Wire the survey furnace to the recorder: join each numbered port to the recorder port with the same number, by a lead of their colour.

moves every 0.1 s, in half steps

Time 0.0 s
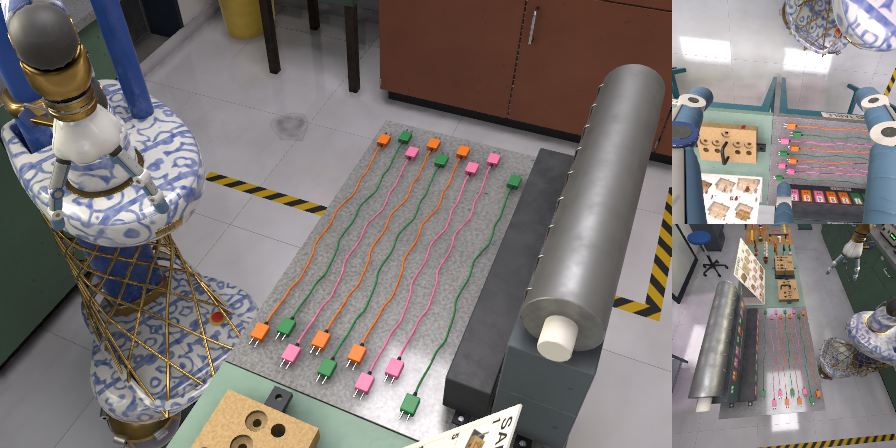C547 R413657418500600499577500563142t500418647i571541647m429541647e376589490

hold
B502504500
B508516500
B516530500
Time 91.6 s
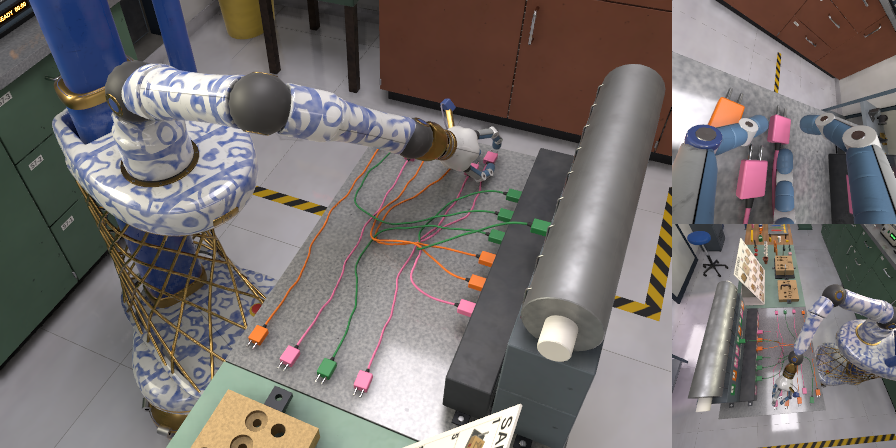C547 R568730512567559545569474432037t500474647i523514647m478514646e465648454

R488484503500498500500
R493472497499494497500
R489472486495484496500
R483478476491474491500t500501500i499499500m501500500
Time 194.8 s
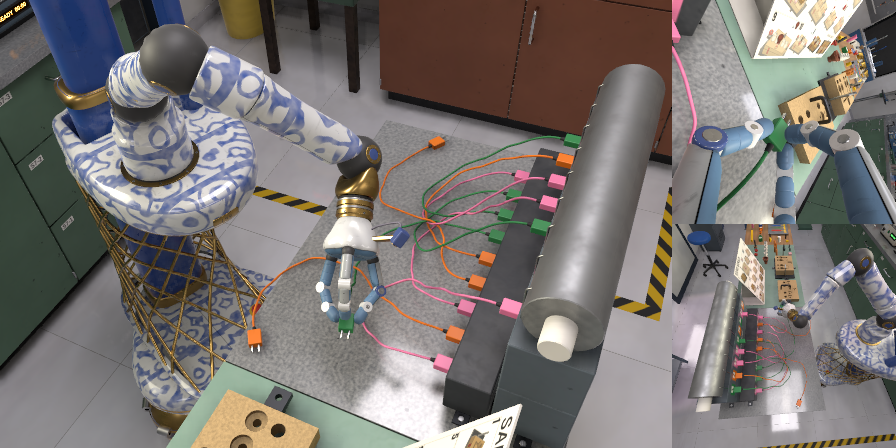C547 R496704397493549413411458484016t500479646i508505642m485510645e439623447

R597462515500444496500t500508497i499499500m507491496
R600472517500442496500t500510496i497498498m509490494
R600474519500442496500t500512495i495497497m511488493
R592476520502442496500t500513494i494496496m513487491e477492493
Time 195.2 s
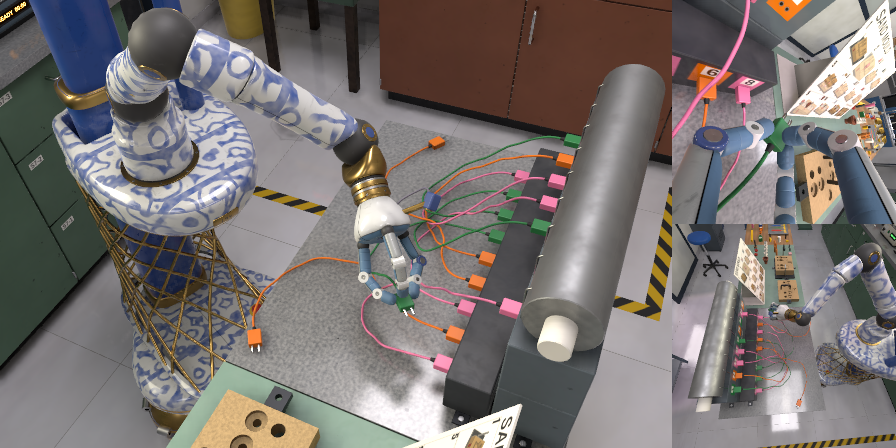C547 R518698401529549418423460450013t500480646i505503640m486511645e436618450

R587476522502440496500t500514493i494496496m515485490e472494489
R579476525501440494500t500515493i495497497m515484489e468496487
R573478528501442494500m513483490e472498484
R571480527503442495500i498499499e475506479
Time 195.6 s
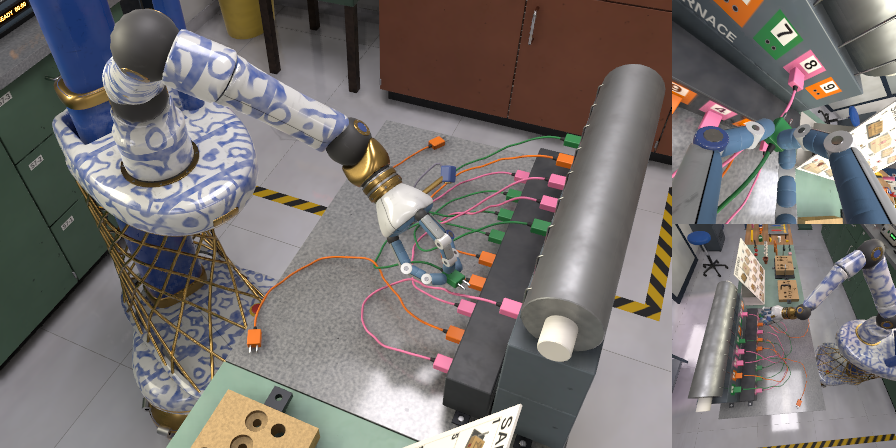C547 R536693407561548437450462422009t500481645i502500638m487511645e431617448

R569484522502444496500e480516473
R564498506502456496500
R560508491500468496500m512482490
R550514484502480496500
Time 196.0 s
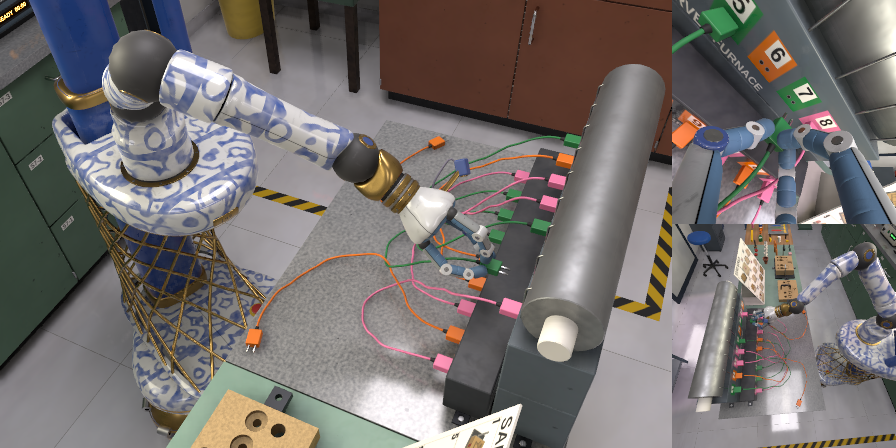C547 R549693409577547457473463411009t500481645i502500638m487511645e430622443

R535512482501488498500
R519506489i498500499m511481490
Rt500512494i500502501m508482492
Rt500510495i503504503m505484494
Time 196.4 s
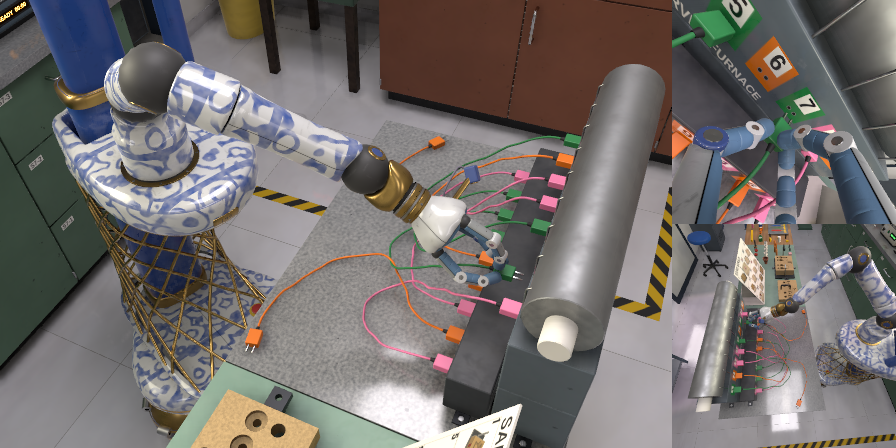C547 R553694407579547460476463410010t500480646i501501638m487510645e432625441

Rt500511495i504502503
Rt500507497i508504504m501490498
Ri506502503m502491497
R502500496502500501500m504491497
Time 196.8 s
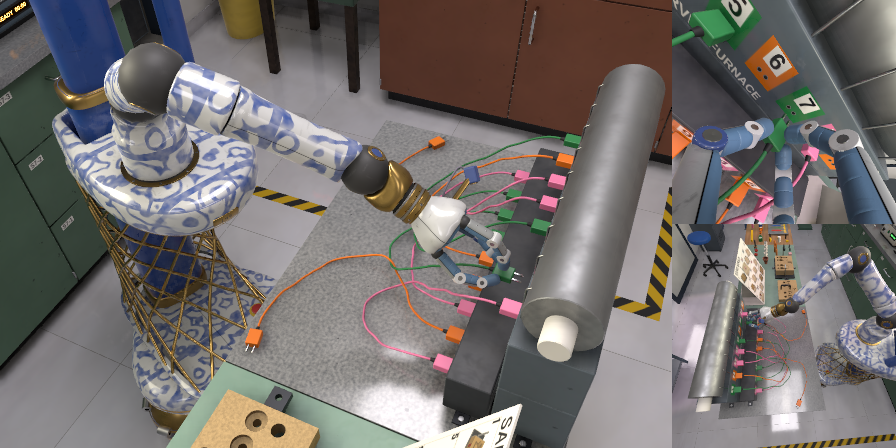C547 R553694407579547460476463410017t500480646i508505642m482509646e432625441

R504500495503498504500m506492496
R505500494503496504500
R505500494503496504500
R506500492503496504500
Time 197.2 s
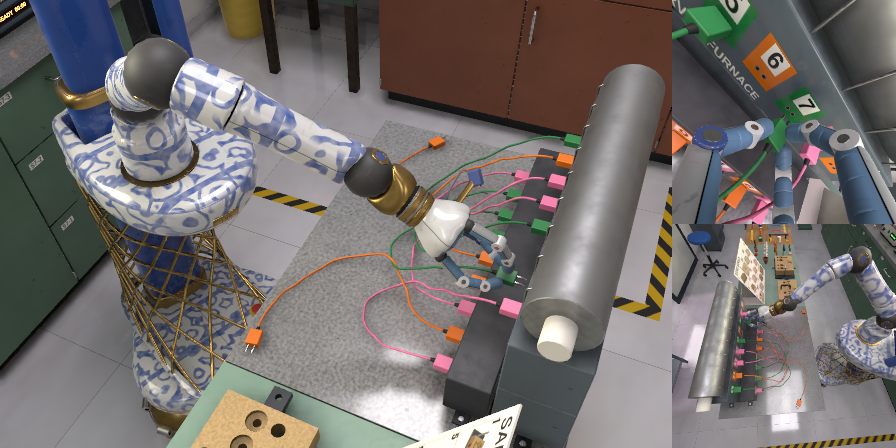C547 R554694405578550463479465409018t500480645i509505643m482509646e434625442

R512498494t500506498m507492496
R514498494
R514500494
R512500493
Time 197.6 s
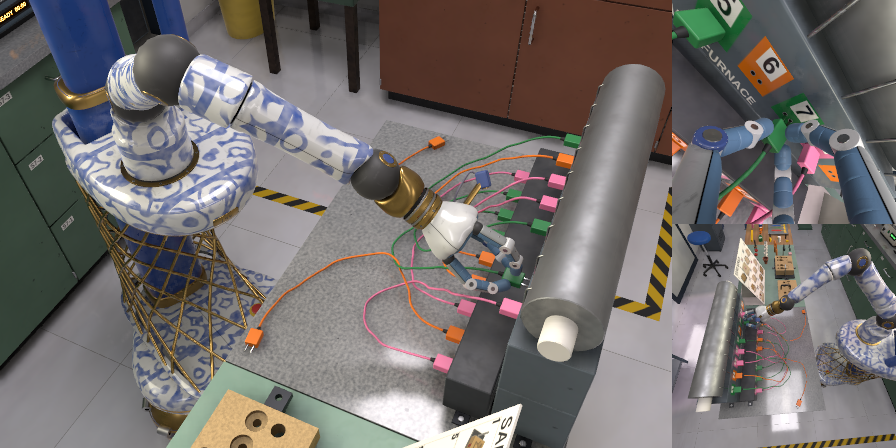C547 R556694404578550464480465408018t500479646i509505643m483509646e437625444

R512500493i499500499m509492495
R515502492t500509496i497498498m511491494
R514502494t500512495i495497497m511490494
R512500493t500513494i494497496m512489493
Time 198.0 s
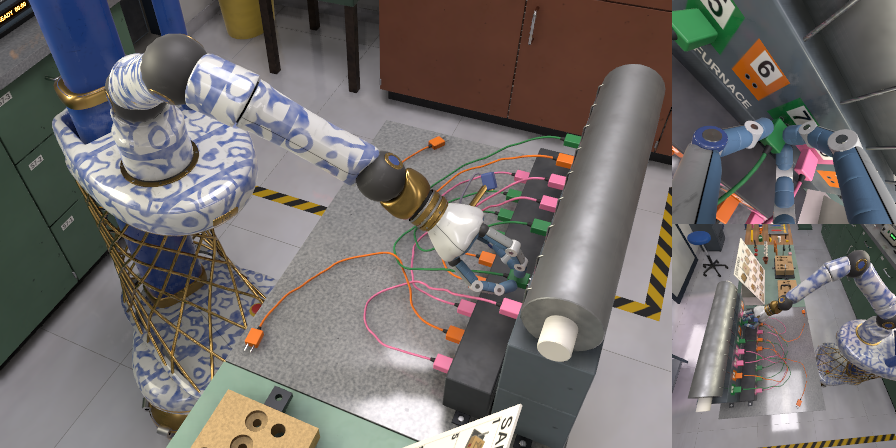C547 R558694403578551464480465408014t500479646i506503641m485509645e440625445

R514500494t500514493i494497496m514487491
R514502494t500516493i494497496m516486490
R515502492m515485490
R512500493t500515493i498499499
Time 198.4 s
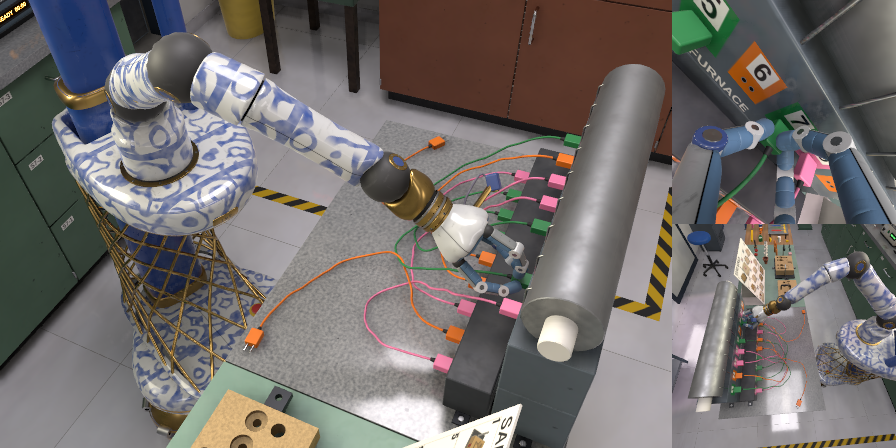C547 R560694403578551464481465408009t500480645i500500636m485510644e441625446

R512500493
hold
Rt500515493m517489490
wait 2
R505500494t500507497m509493496
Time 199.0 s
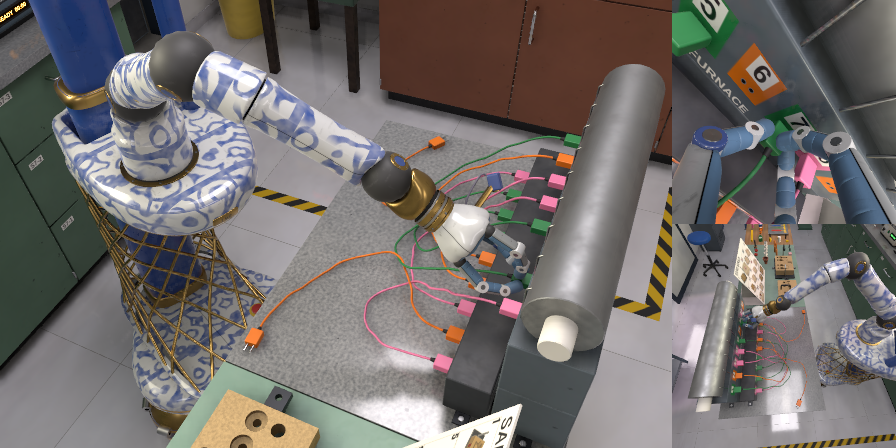C547 R560694403578551464481465408009t500480645i500500637m486511644e442625447

R502500496t500499500m500499500
R499500497t500499500i501500500m499499500
Rt500499500i502501500m498500500
R498502499t500499500m498500500
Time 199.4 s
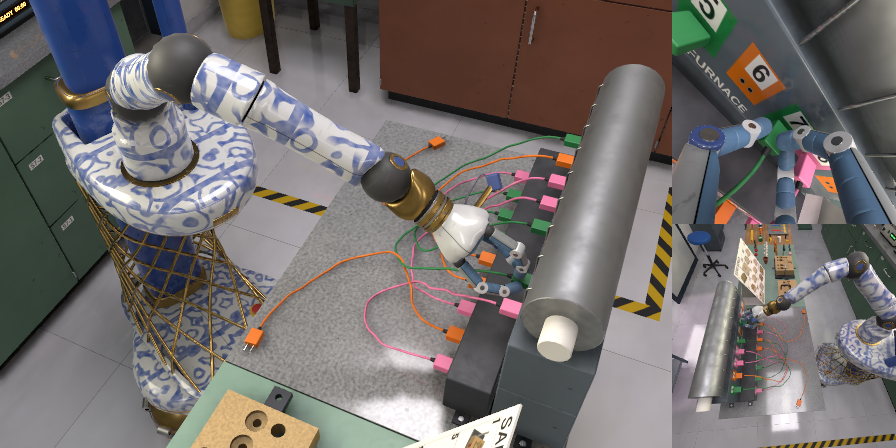C547 R560694402578550464480465408012t500478645i501500636m485511645e441626446

R497502501t500498500i503502501m497501500
R495502502
R492498503m499500500
R480492510
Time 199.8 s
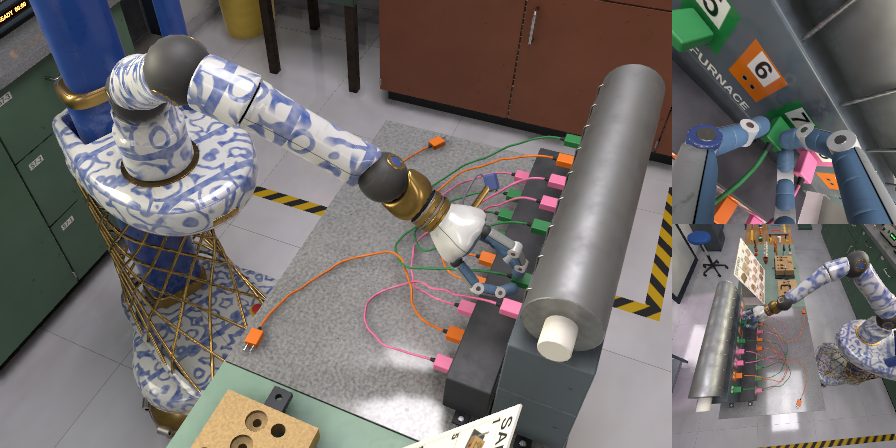C547 R559694403578550464480465409017t500476646i503502637m483512645e440625445

R465486518500498500500
R446470534500490500500i505503502m499500500
R437464552499478502500t500500501i512507506m497501501
R452482586496466503500i514508507m497501502
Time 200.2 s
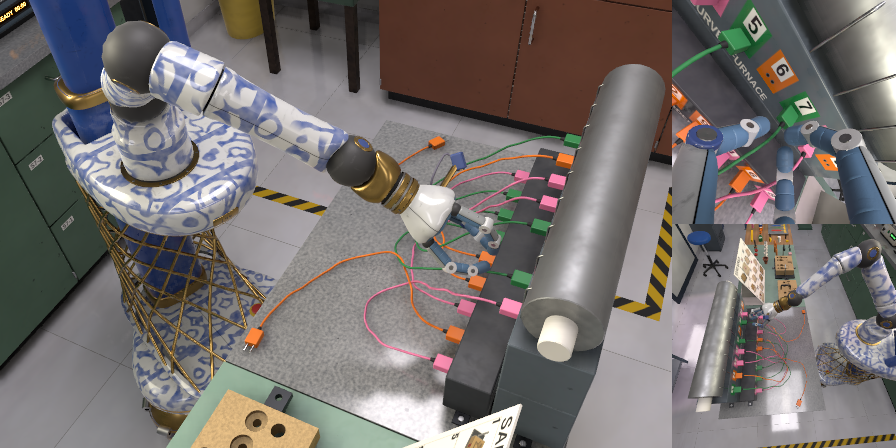C547 R547688412581550471490464407023t500476646i510506641m481512645e428619444

R474512614496458503500t500499501i512507506m497501502
R489532630498456504500i508505504
R492534632498454504500i505503502m499500500
R491534633496454503500m499500500
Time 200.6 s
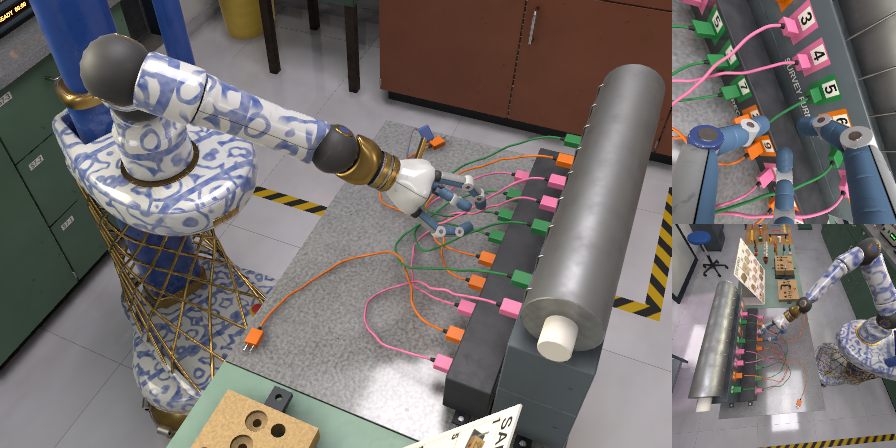C547 R545694439585552496519461410033t500475647i520512646m479513646e421621440

R487536633496456503500i502501501
R482536634498456504500
R479532632498456504500
R474532632498458504500
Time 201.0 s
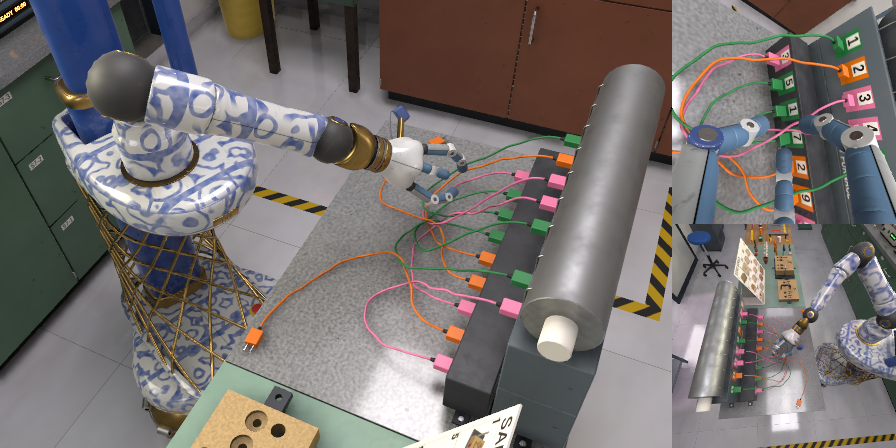C547 R541701468582554520546460421034t500475647i522513647m478513646e423625437

R472532633496458503500
R469532629496460503500
R466532626498460504500
R465530628498462504500
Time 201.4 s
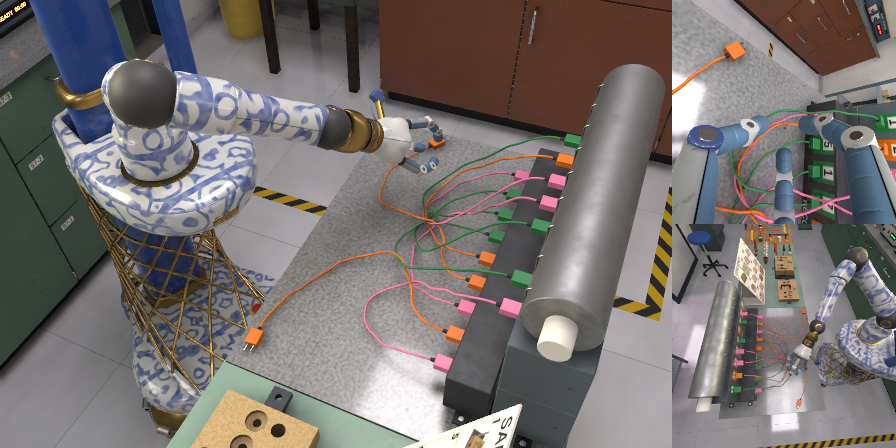C547 R535708496572556541567459438034t500475647i522513647m478513646e429629437

R468530622498462504500
R477538602496466503500
R490546575498474504500
R503548546499482502500
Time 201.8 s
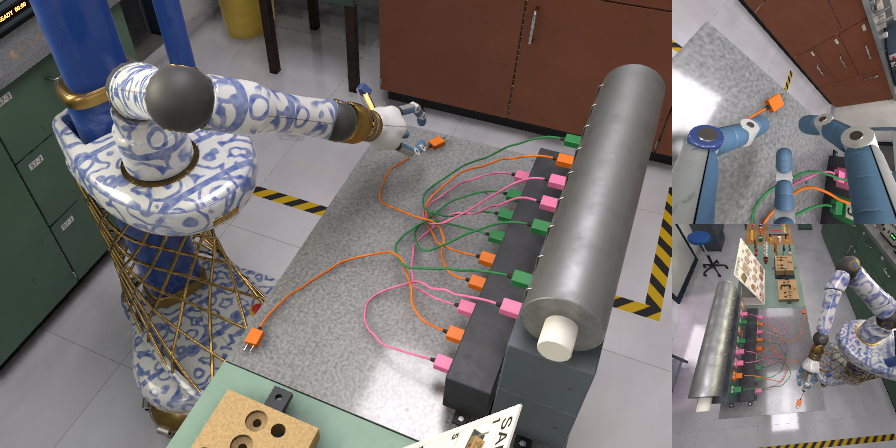C547 R531717516560558554580460455034t500475647i522513647m478513646e440633439

R508544524499490502500
R506526510
R503508504500498500500
hold
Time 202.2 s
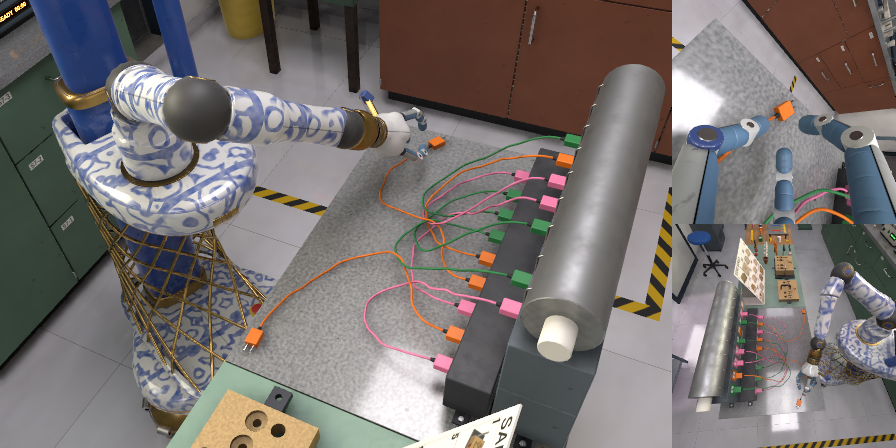C547 R532722518558559556581460458034t500475647i522513647m478513646e445639440

R499498497
R503500499500502500500
R513506511504506497500
R525514521505510494500
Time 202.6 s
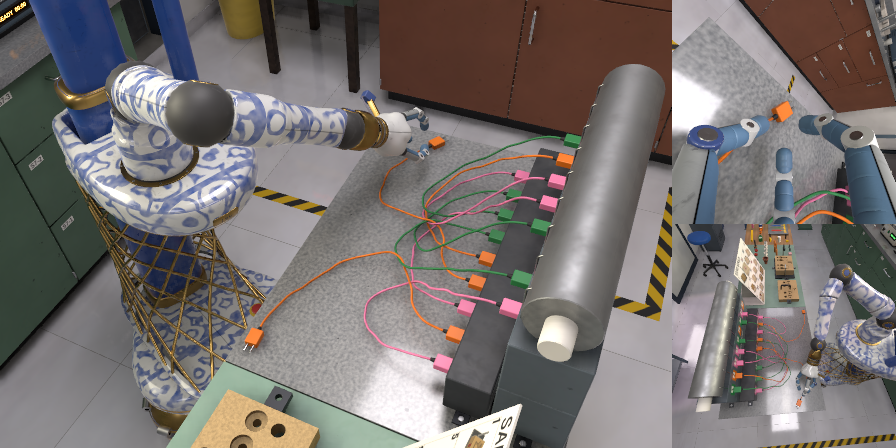C547 R534723519561557555580459455034t500475647i522513647m478513646e445640439

R534520530507514490500e529574490
R539522534508516488500e533590491
R534526530509514491500e529580496
R526524524506510492500e525568503
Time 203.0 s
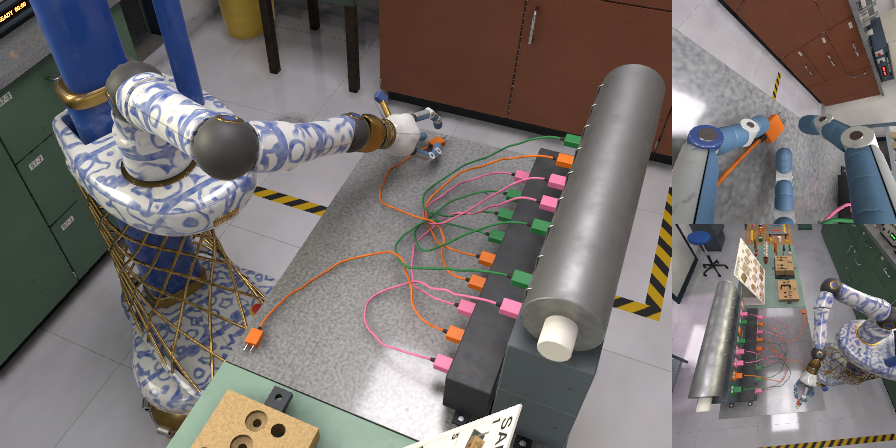C547 R542728526569550552572457446034t500475647i522513647m478513646e452655438

R517524515
R509522509
R505514504
hold
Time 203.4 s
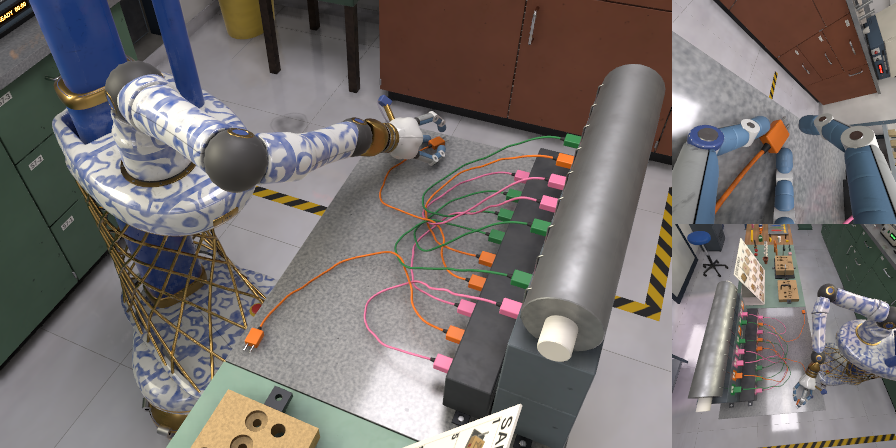C547 R544731527571548551571456444034t500476646i522513647m479513646e455662439

R501502498
Rt500502500i497498499m502498500
Rt500508500i492495499m507496500
Rt500505500i496498499m503498500
Rt500506497i491495496m509494496
